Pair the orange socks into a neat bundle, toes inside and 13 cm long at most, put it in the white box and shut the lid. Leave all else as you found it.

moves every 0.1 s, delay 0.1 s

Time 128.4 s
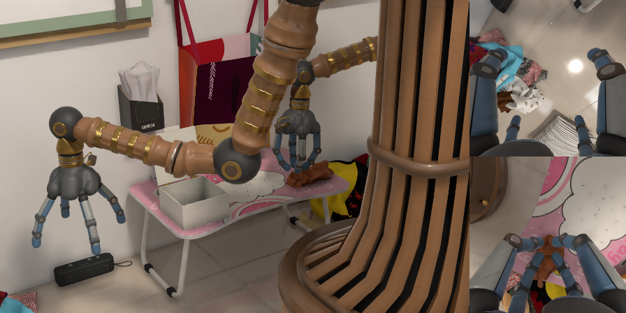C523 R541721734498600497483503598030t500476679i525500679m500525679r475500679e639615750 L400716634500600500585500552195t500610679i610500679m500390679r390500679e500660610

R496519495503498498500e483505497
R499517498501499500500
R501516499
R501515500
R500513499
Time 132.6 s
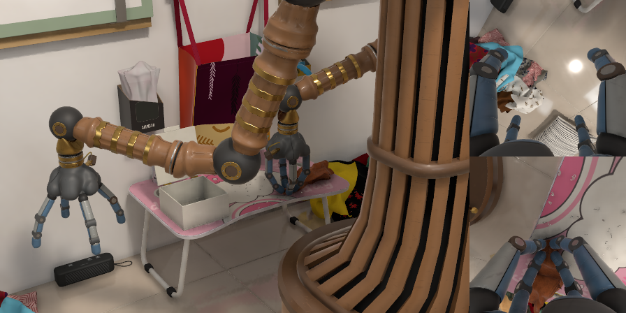C523 R535733726500600500481500598018t500483679i517500679m500520679r483500679e629622745 L400716634500600500585500553195t500610679i610500679m500390679r390500679e499660610

Rt500505500i494500499m500495500r506500499
Rt500505500i493500499m500495500r506500499
Rt500506499i494501499m500494499r506499499
Rt500507499i494501499m500494499r502499499
Rt500502499i492501501m500493499
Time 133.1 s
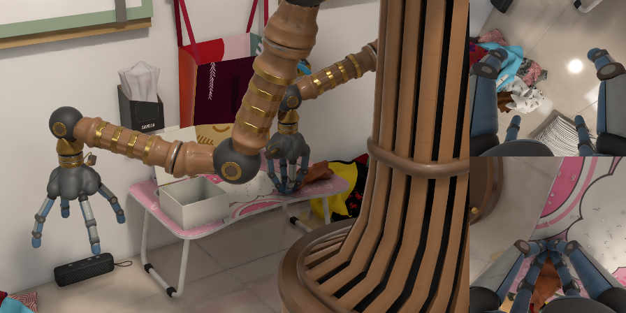C523 R535733726500600500481500598010t500487680i512499680m500517680r486501681e629621745 L400716634500600500585500553195t500610679i610500679m500390679r390500679e499660610

Ri491500500m500497498
Rt500505498i491501499m500495498r505498498
R501502500t500509496i491501493m501491495r509499496
Rt500512494i487501490m501486493r514499493
Rt500513493i485500488m501483491r516499491
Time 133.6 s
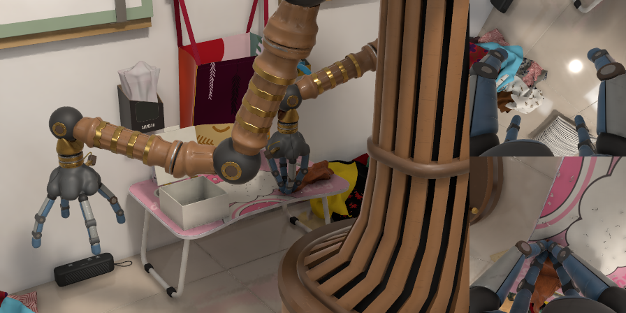C523 R535733726500600500481500598008t500488681i509500682m499516681r486502680e629621746 L400716634500600500585500553195t500610679i610500679m500390679r390500679e499660610

hold
hold
R501500500
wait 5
R501499500
hold
hold
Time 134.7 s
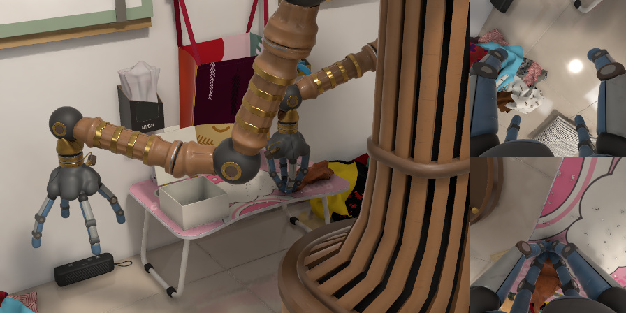C523 R535733726500600500481500598007t500489680i509500681m500516680r487502680e629621746 L400716634500600500585500553195t500610679i610500679m500390679r390500679e499660610

hold
R500499500
hold
R501498500
R504492503499500502500
R507485507498500504500
R509481510497500506500
R511480512496501507500e531491506
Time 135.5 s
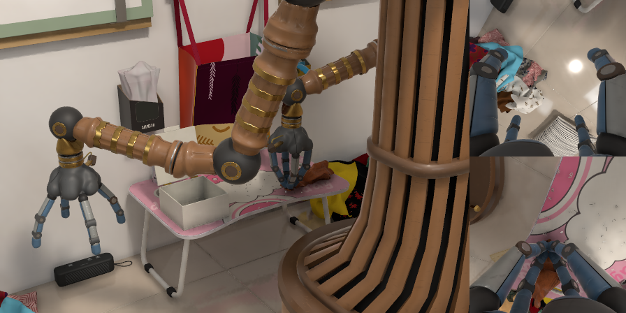C523 R537728728496600498480501598007t500489680i509500680m500516680r487502680e634620747 L400716634500600500585500552195t500610679i610500679m500390679r390500679e499660610

R514481514494503509500e538492503
R515481515492506510500
R514484515491509510500
R513488514490510510500
R513492513490511511500
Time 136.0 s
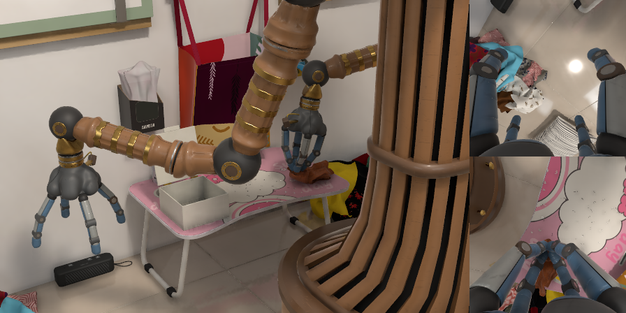C523 R543719736478597486490512599007t500489680i509500680m500515680r487502680e655617747 L400716634500600500585500553195t500610679i610500679m500390679r390500679e499660610

R514496514490511510500
R514499514489511510500
R514500514488510509500e525509482
R515501515488509509500e521509482
R515502515488509510500e518513479
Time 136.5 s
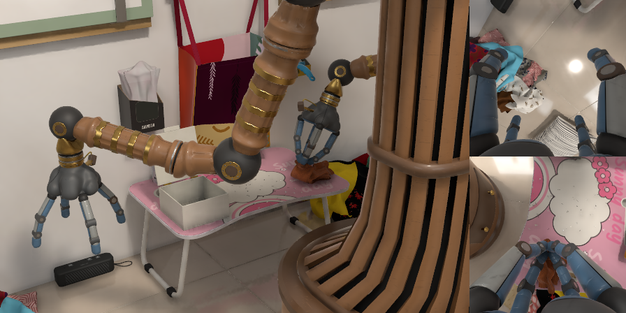C523 R550717744456585472507534594007t500489680i509500680m500515680r487502680e676623736 L400716634500600500585500553195t500610679i610500679m500390679r390500679e499660610

R516504516489506511500
R516506517490503513500
R515510517491501513500
R513514514492500512500
R510513511495500509500
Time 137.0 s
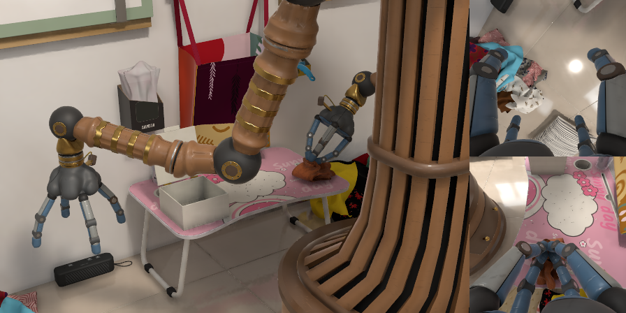C523 R558721753437567460502553585006t500489680i509500680m500515680r486502680e679634724 L400716634500600500585500553195t500610679i610500679m500390679r390500679e499660610

R507509507497500506500
R504504503499500503500
hold
hold
hold
R500500500500500500500
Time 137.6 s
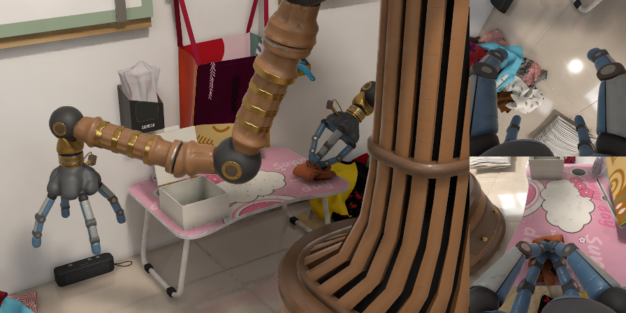C523 R559723755433562458499556583006t500489680i509500680m500515680r486502680e677637721 L400716634500600500585500553195t500610679i610500679m500390679r390500679e499660610

hold
hold
hold
hold
hold
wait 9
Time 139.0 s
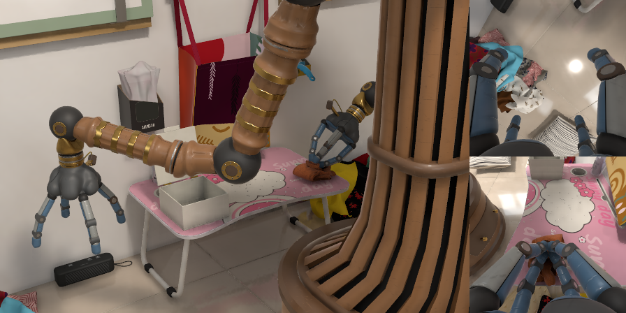C523 R559724755433562458499556583006t500489680i509500680m500515680r486502680e677637721 L400716634500600500585500553195t500610679i610500679m500390679r390500679e499660610

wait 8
R501498500i485500491m500485492r515498492
R502497500t500504496i493500494m500491494r509498494
R502497501t500494499i505500497m500500497r499498497
R502497501501500498500t500488501i511500498m500505498r494498498
R502497501502500497500t500491500i511500500m500506500r493499500e504493507
R503498501502500496500i509500501m500506501
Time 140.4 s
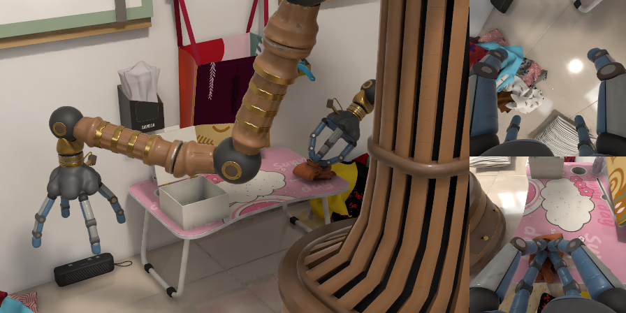C523 R560722756435564459501554584019t500479680i518500678m500518678r482500678e679635723 L400716634500600500585500553195t500610679i610500679m500390679r390500679e499660610

R504498501503500494500t500500499i504500501m500503501
R503498502505500493500i501500500
R505498502507500490500
R506499502508500486500
R506498503509500485500e500472526
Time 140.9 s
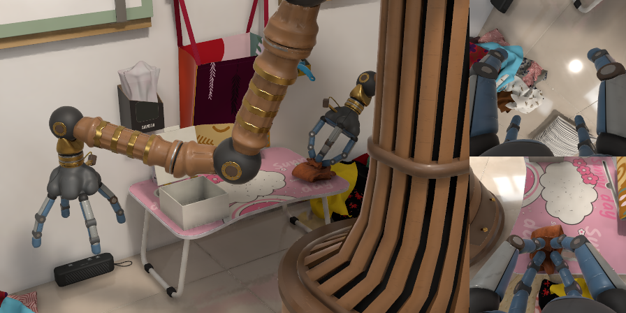C523 R563723757447578467509544589022t500479679i521500679m500521679r479500679e682627729 L400716634500600500585500553195t500610679i610500679m500390679r390500679e499660610

R505498503509500485500m500499500
R505498503509500485500
R504499502509500485500
R504499502509500485500
R504499502508500487500t500497500i502500500m500503500r497500500
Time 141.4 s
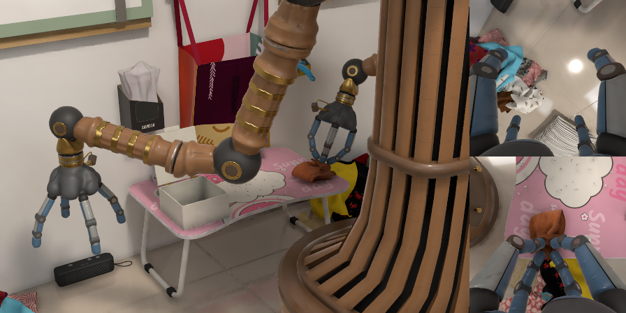C523 R567723759471594482519524595022t500479679i521500679m500520679r479500679e677614742 L400716634500600500585500553195t500610679i610500679m500390679r390500679e499660610

R506497503505500492500t500492500i508500500m500509500r492500500
R507494503t500487500i513500500m500514500r487500500e499491507
R507489503500500500500t500484500i517500500m500517500r483500500
R505485501498500502500t500483500i518500501m500518500r482500500
R503484499497500504500t500483500i519500501m500519500r481500500
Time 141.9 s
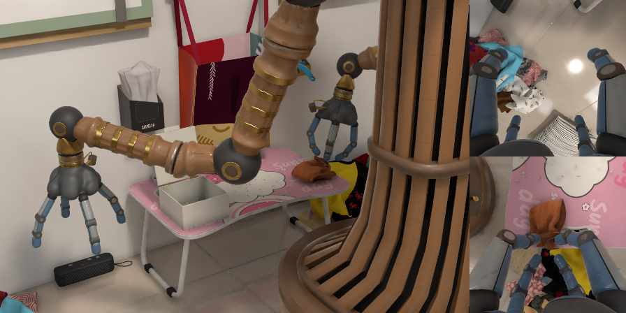C523 R570719761477596486520519596059t500460679i539500678m500538679r462500679e678609745 L400716634500600500585500553195t500610679i610500679m500390679r390500679e499660610

R501485498497499505500t500488500
R499487498497500506500
R498489498497500506500
R499493498
R499497499499500501500
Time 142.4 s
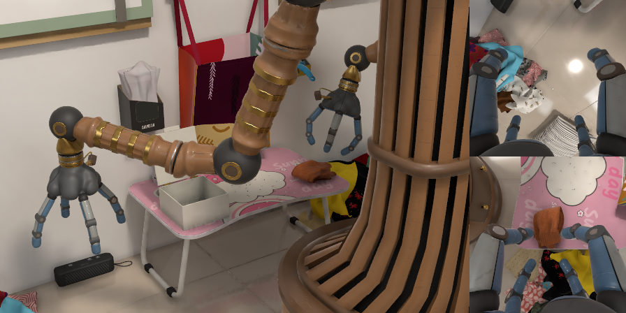C523 R569713760468593481518526595084t500448679i552500679m500552679r449500679e684610742 L400716634500600500585500553195t500610679i610500679m500390679r390500679e499660610

hold
hold
hold
R499509497
R497519494e491509499
R495525493500500499500
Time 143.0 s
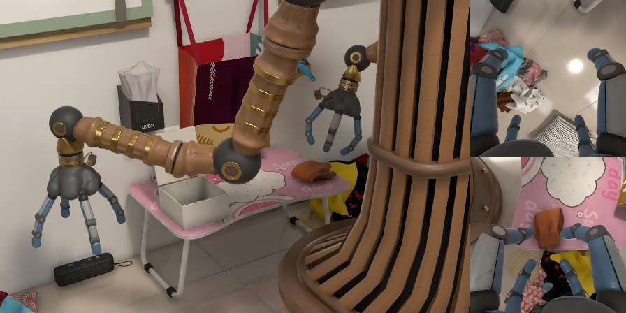C523 R569715759468593480518526595084t500448679i552500679m500552679r448500679e682612742 L400716634500600500585500553195t500610679i610500679m500390679r390500679e499660610

R495526494501500498500
R497523496502500498500
R499519498503500496500
R500515499505500493500
R500513499506500490500e480497511
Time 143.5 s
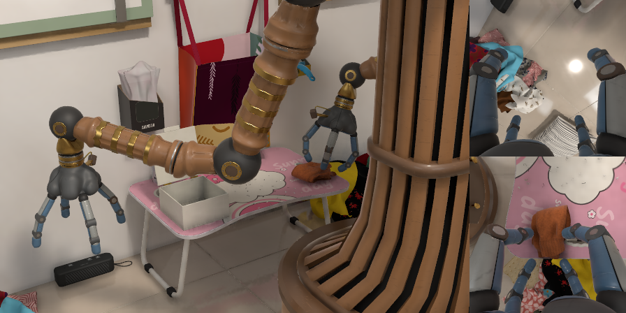C523 R567727757472594482519524595084t500448679i552500679m500552679r448500679e677616741 L400716634500600500585500552195t500610679i610500679m500390679r390500679e499660610

R499508499506500491500e481496511
R500504500505500493500e486497507
R504501502503500496500e493497504
R508500504t500503500i497500500m500497500r503500500
R510503505497500505500t500503499i495500498m500496499r504500499
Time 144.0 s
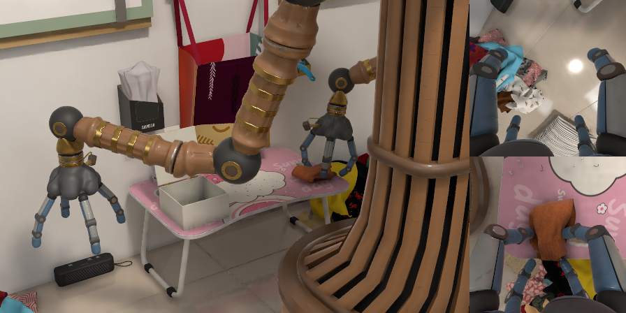C523 R568732758485598491521513597084t500448679i552500679m500552679r448500679e669615745 L400716634500600500585500552195t500610679i610500679m500390679r390500679e499660610

R510505506493500511500t500506498i490500497m500492498r509500498
R510505506492500513500t500504500i496500500m500497500r504500500
R509505505492500514500t500501500i499500500r501500500
R508505504492500514500t500503499i496500499m500495499r505500499
R507504504492501514500t500508498i489500497m500488497r511500497e510517481
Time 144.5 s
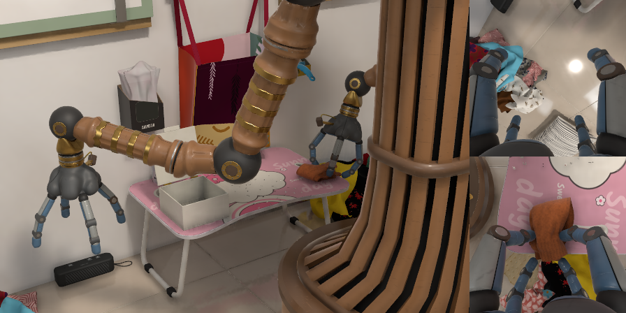C523 R572734760469593479518527595073t500454678i545500678m500547678r455500678e678619738 L400716634500600500585500553195t500610679i610500679m500390679r390500679e499660610

R506504503492501514500t500508498i488500497m500488497r512500497e505519481
R504503502492500514500t500507499i491500498m500491498e500522480
R503502502492500514500t500505499i493500498m500494498r506500498e495522481
R503503501492500514500t500505499i495500499m500495499r505500499
R503503501492500514500i495500499m500496499r504500499
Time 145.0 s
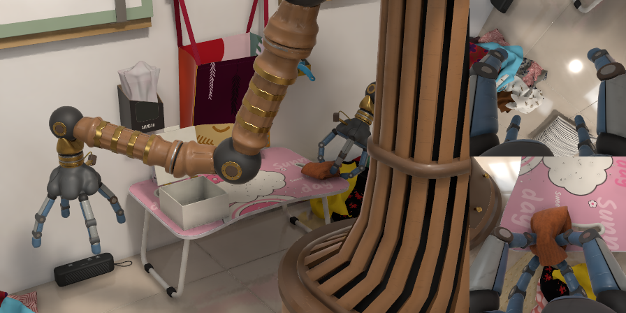C523 R574736762446577466509545589050t500463676i533500675m500533675r467500675e681630727 L400716634500600500585500553195t500610679i610500679m500390679r390500679e499660610

R503502501492500513500t500503500m500496500r504500500
R503501502494500511500t500503500i497500500
R503500502496500508500t500503500i497500500m500497500r503500500
R503499501498500504500t500504500i496500500m500497500r503500500
R503497501m500497499r503500499
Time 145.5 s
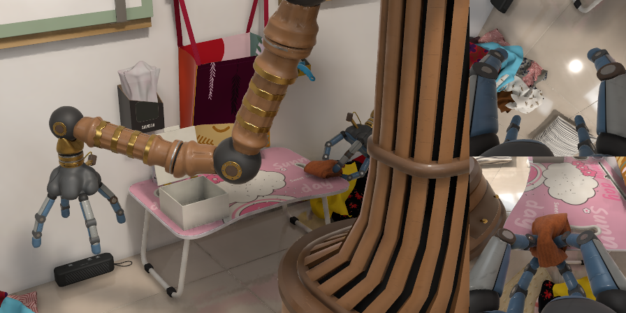C523 R576736763431558457497558582039t500469676i527500674m500528674r473500674e674638721 L400716634500600500585500553195t500610679i610500679m500390679r390500679e499660610

R503497501t500504499i496500499m500497499r503500499
R504497502i496500499m500496499r504500499
Rt500503499m500497500r503500500
hold
Rt500502500i498500500m500498500r502500500
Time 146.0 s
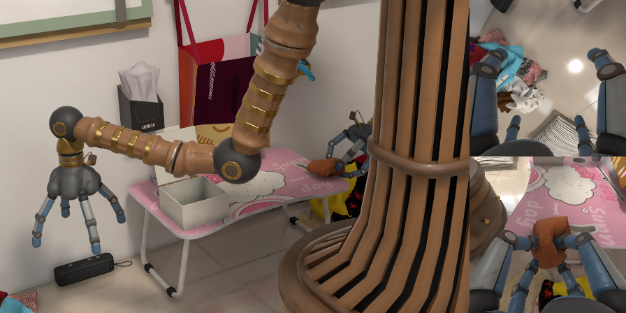C523 R577735763431557457497558582030t500473675i523500674m500523674r477500674e675638722 L400716634500600500585500553195t500610679i610500679m500390679r390500679e499660610

Rt500502500i497500500r502500500
R500497500t500503500m500498500r503500500
R501489501500500499500i497500499m500497500e507494502
R503481501501500498500t500503499i497500498r503500499e516489503
R503474501502500497500t500503499i496500499m500497499r503500499e521486503
R501470499502500496500m500497499r503500499e522485503
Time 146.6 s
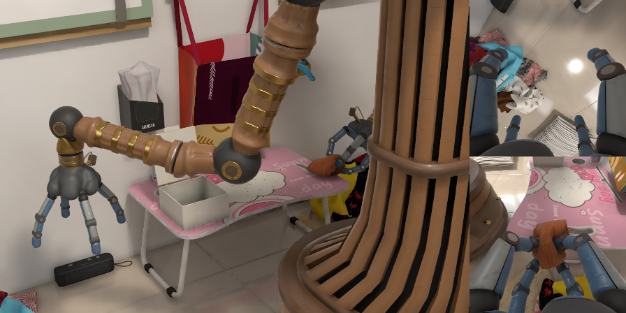C523 R578731764432559457498557582025t500476675i521500674m500521674r480500674e679635722 L400716634500600500585500553195t500610679i610500679m500390679r390500679e499660610

R496465494503500495500e523482503
R489461488503500495500t500503500i496500499r503500499e523479505
R480460480503500494500m500497499
R474462474504500494500r503499499
R468465470504499494500t500503499i496500498m500496499r504499499
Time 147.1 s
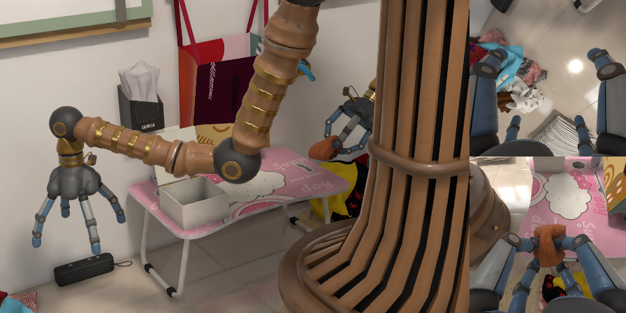C523 R572711757439569462505551586022t500478676i519500675m500519674r481501674e693622726 L400716634500600500585500553195t500610679i610500679m500390679r390500679e499660610

R464470469503499494500i495500498e494481521
R460478469503500494500t500504499r504500499e484484525
R457484470503500494500r504500498e475489526
R454488471503500495500i495500498m501496498r505499498e466494526
R453491472504500495500t500504498i494500498m501495498
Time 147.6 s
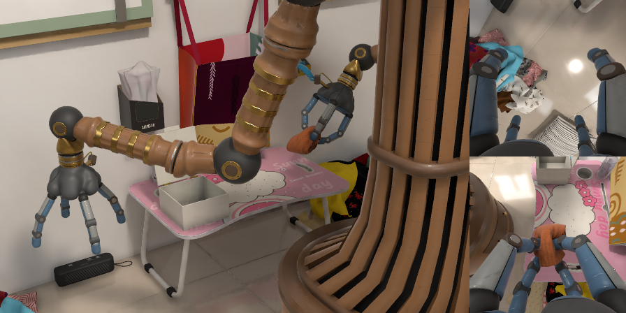C523 R554699742447578467510545589020t500479676i519500675m499518674r482501675e686615737 L400716634500600500585500553195t500610679i610500679m500390679r390500679e499660610

R453492472504500495500r505499498
R452493472503500496500r505499498
R452494473503500496500e448503516
R453495473503500496500e445501514
R452494473503500496500e444502510
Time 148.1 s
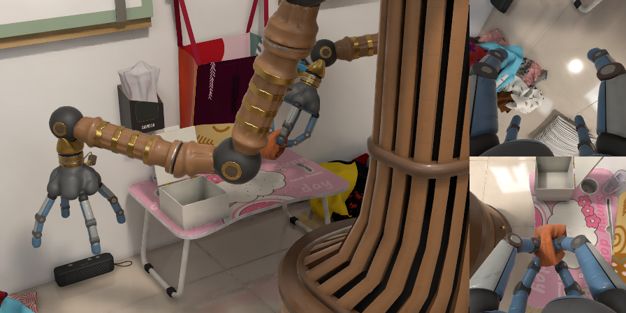C523 R525695725456585472513537592019t500479676i518500675m499518674r482501675e655615749 L400716634500600500585500553195t500610679i610500679m500390679r390500679e500660610

R452495472503500496500e442503506
R452496472503500496500e440502503
R452497474504501496500e439500500
R452498474504501497500e438499496
R452499473503500497500e437497492
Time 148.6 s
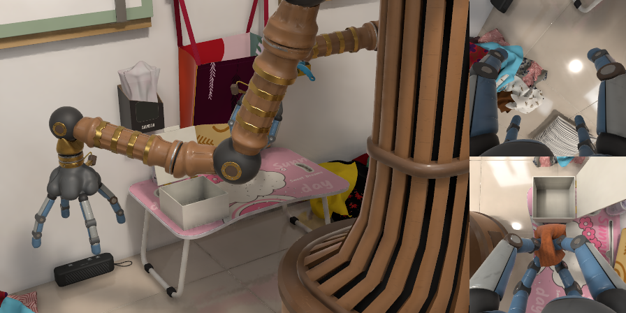C523 R499694710464590477517531594019t500479676i518500675m499518674r482501675e621615749 L400716634500600500585500553195t500610679i610500679m500390679r390500679e500660610

R453504474503500496500e437497487
R453510476503500496500e438497482
R455514478503500497500e442498478
R459515481503500497500e448499476
R469513486503500498500e460499479
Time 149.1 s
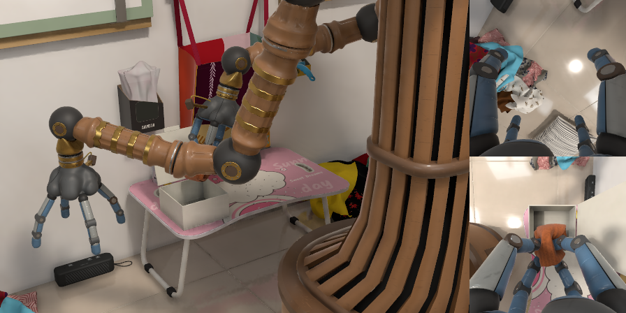C523 R474699696472594481519525595019t500479676i518500675m499518674r482501675e588613738 L399716634500600500585500553195t500610679i610500679m500390679r390500679e500660610

R479509491e474500484
R490504496501501501500
hold
hold
hold
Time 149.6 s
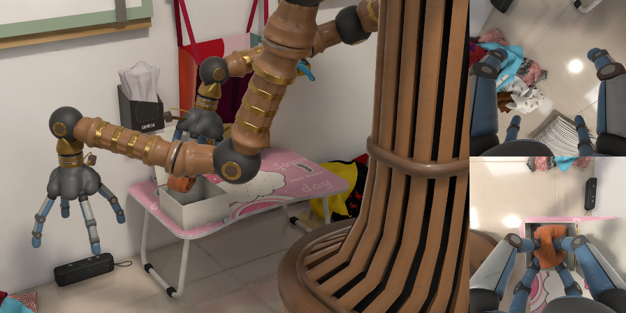C523 R466703692474595483520522595019t500479676i518500675m499518674r482501675e582613734 L400716634500600500585500552195t500610679i610500679m500390679r390500679e500660610

hold
hold
R501499501
hold
hold
hold
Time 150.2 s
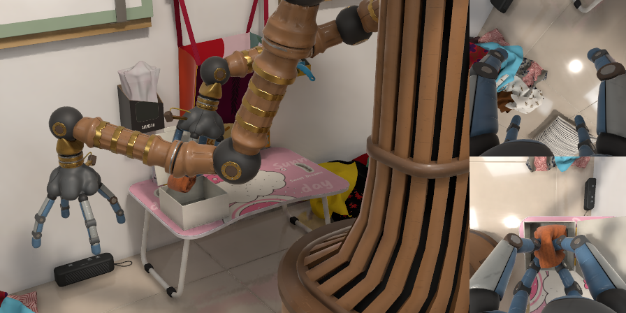C523 R466703693473595483520522595019t500479676i518500675m499518674r482501675e582613734 L399716634500600500585500553195t500610679i610500679m500390679r390500679e500660610

hold
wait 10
R504511502
R506523503
R504531502e499512491
R502532501
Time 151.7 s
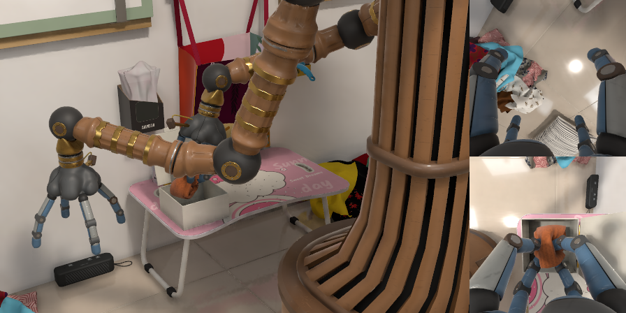C523 R467712694473595483520522595019t500479676i518500675m499518674r482501675e583616732 L400716634500600500585500553195t500610679i610500679m500390679r390500679e500660610

R501530499501500500500
R500525499
R499521499
R499519500e493505491
R500511499
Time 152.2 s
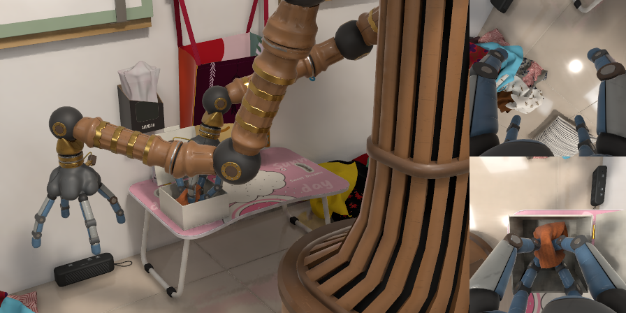C523 R467725693474595484520522596019t500479676i518500675m499518674r482501675e581621726 L399716634500600500585500553195t500610679i610500679m500390679r390500679e500660610

R501502500500500500500
hold
R500499500
hold
R501496500t500498500i501500500m501502500r498499500
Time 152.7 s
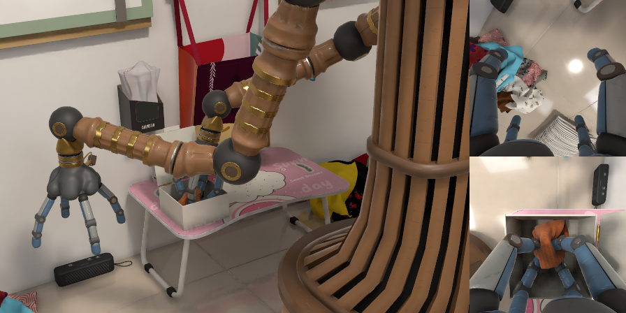C523 R467727693474595484520522596019t500479676i518500675m499518674r482501675e580622725 L399716634500600500585500553195t500610679i610500679m500390679r390500679e500660610

R501493500t500488502i513500503m501514503r486499503
R503490501500500501500t500482502i521500503m501522504r478499503
R505489502499500502500t500483502i521500503m501520504r480499503
R506489503t500491501i513500502m500512502r488500502
R506490503499500502500i505500501
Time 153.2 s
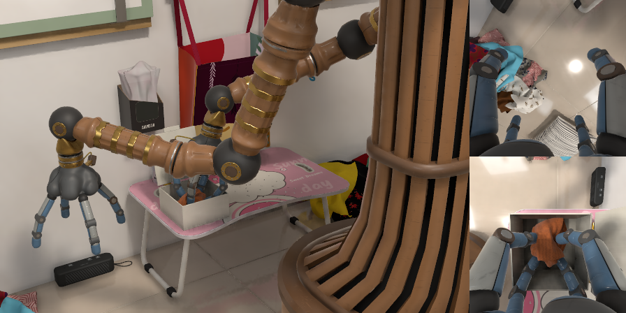C523 R468722694472594483519523595061t500459679i540500679m500540679r460500679e584621729 L400716634500600500585500553195t500610679i610500679m500390679r390500679e500660610

R507488504
R509486505
R510483505e509493511
R510481506e509491512
R510478506e509492512
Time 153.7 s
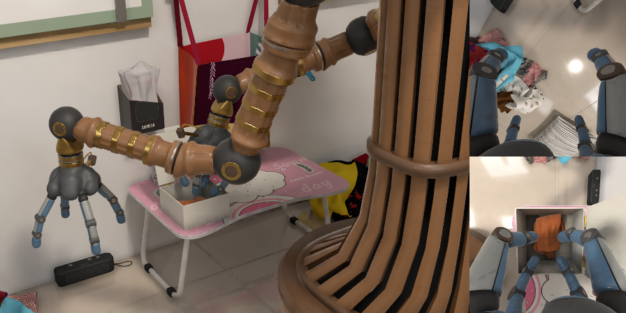C523 R473714697471594483519524595063t500459679i541500679m500541679r459500679e590619735 L399716634500600500585500553195t500610679i610500679m500390679r390500679e500660610

R510475504500499499500e508490512
R511465504502500496500e501482513
R511458504503500493500e493475513
R508462502504500492500e486475509
R505472500504500492500e483480504
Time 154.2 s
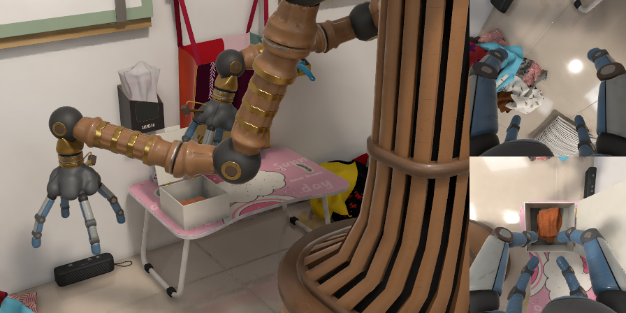C523 R478696700478597487521518596063t500459679i541500679m500541679r459500679e591609742 L399716634500600500585500553195t500610679i610500679m500390679r390500679e500660610

R503485499e487488501
R501495499e493496499
Re496500498
hold
R499500499t500503500i497500500m500497500r503500500
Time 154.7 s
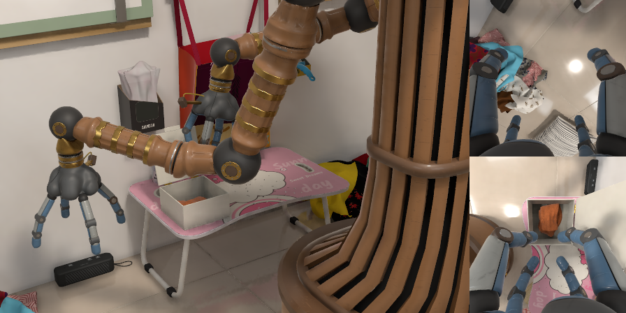C523 R479693699482598489521515597063t500459679i541500679m500541679r459500679e588606742 L400716634500600500585500553195t500610679i610500679m500390679r390500679e500660610

R495505497501500499500t500508500i491500500m500491500r509500500
R490511494501501498500t500512500i487500500m500488500r513500500
R487515492501502497500t500512500i487500500m500487500r513500500
R487516492501502498500t500512500i487500500m500487500r513500500
R488517493501502499500t500502499i496500498m500496498r504500498
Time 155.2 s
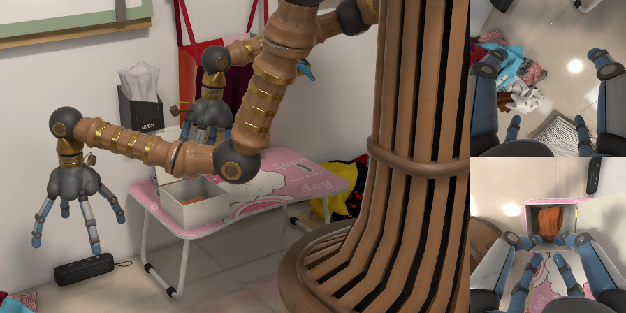C523 R474698697486598490524513596036t500473679i528500680m500528680r472500680e582607738 L399716634500600500585500553195t500610679i610500679m500390679r390500679e500660610

R489518494501502499500t500505498i491500496m500491496r509500496
R490519494501502500500t500504500i496500500m500496500r504500500e484505486
R491519494501502500500t500503499i497500499m500497499r504500499
R492520495500503500500t500504498i493500497m500494497r507500497
R492520495t500499501i501500501m500501501r499500501
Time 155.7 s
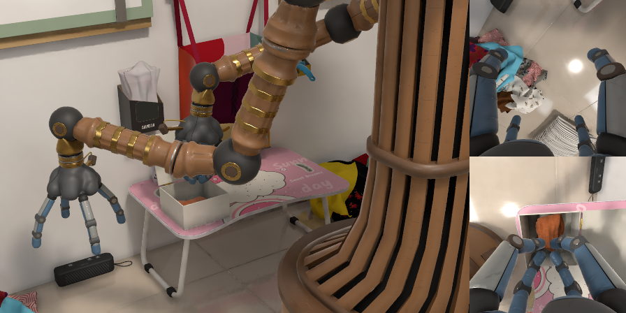C523 R468711693488599491528512595019t500480677i518500677m500519676r482500677e573612728 L400716634500600500585500553195t500610679i610500679m500390679r390500679e500660610

R493521496500502501500t500501500i498500500m500498500r502500500
R495521497500503501500t500504498i494500497m500494497r506500497
R497519497t500499501i502500501m500502501r499500501e494506488
R499516499t500501500i499500500m500499500r501500500e495504491
R500515500t500503499i496500498m500496498r504500498e496505492
